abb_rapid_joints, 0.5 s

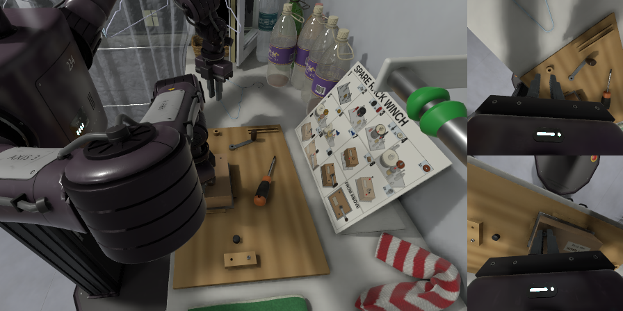R joints 108 23 -109 121 -71 8 159, 357 -51 81, -1 0 -100, -45 89 1, 8. L joints 141 53 -139 121 -71 21 18, 415 271 155, 0 0 -100, 76 -65 0, 19. Torso joints 723. Base. Camera 411 -460 626, 6 69 -72, 100 -9 0
T_ROB_R: MoveAbsJ [107.5,23.4,-109.3,121.0,-71.1,7.8,159.5], vmax, fine, tool0;
T_ROB_R: g_MoveTo 7.5;
T_ROB_L: MoveAbsJ [141.2,53.5,-139.3,120.6,-71.5,21.3,17.8], vmax, fine, tool0;
T_ROB_L: g_MoveTo 18.7;
Set_torso [723.4];
Set_base [0.0,0.0,0.0];

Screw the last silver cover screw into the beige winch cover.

T_ROB_R: MoveAbsJ [107.9,23.3,-109.2,121.1,-71.2,7.9,159.4], vmax, fine, tool0;
T_ROB_R: g_MoveTo 22.5;
T_ROB_L: MoveAbsJ [141.3,53.5,-139.3,120.7,-71.5,21.3,17.8], vmax, fine, tool0;
